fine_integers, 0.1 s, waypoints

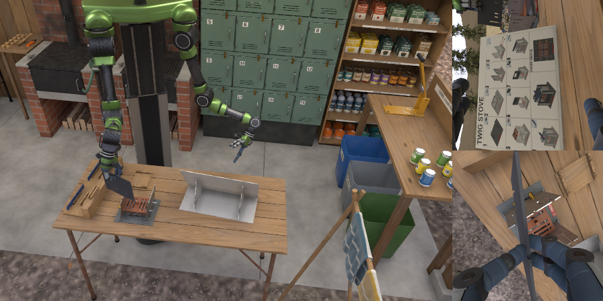R 581 -271 305, -13 15 -98, -63 75 20, 0, tips 0 -8 144, 12 6 147, -12 6 146. L 413 420 159, 53 -81 -24, -14 20 -97, 126, tips 0 75 145, 12 -74 147, -12 -74 147. Base. Camera 1963 -233 1565, -72 28 -64, 33 94 4
58094,-27140,30503,10505,-28745,-2901,0,0,-777,14391,1151,585,14659,-1152,642,14576,41345,41978,15882,-6389,21447,-16736,12610,0,7517,14544,1151,-7409,14653,-1152,-7409,14653,0,0,0

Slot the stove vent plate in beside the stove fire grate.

59908,-24258,30687,12802,-27787,-2564,38,0,1232,13286,1151,-1357,13657,-1151,-1147,13585,41268,41980,15914,-6561,21430,-16661,12610,0,7519,14542,1151,-7410,14652,-1152,-7410,14652,24,13,0
